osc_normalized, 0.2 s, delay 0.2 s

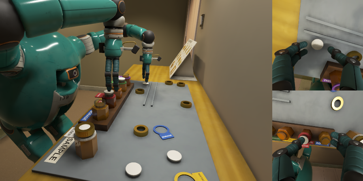R 440 -132 152, -1 0 -100, 29 -96 0, 68, tips 0 -43 146, 12 42 147, -12 42 147. L 456 296 52, -1 1 -100, 32 -95 -1, 53, tips 0 35 145, 12 -34 146, -12 -35 147. Base. Camera 664 -628 330, -26 90 -36, 96 29 2

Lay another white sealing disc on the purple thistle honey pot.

[0.000, 0.000, 0.000, 0.000, 0.000, 0.000, -0.09, 0.000, 0.000, 0.000, 0.000, 0.000, 0.000, 0.000, 0.000, 0.000, -0.001, -0.002, -0.053, 0.000, 0.000, 0.000, 0.33, 0.000, -0.010, 0.000, 0.000, 0.007, 0.000, 0.000, 0.011, 0.000, 0.000, 0.000, 0.000]
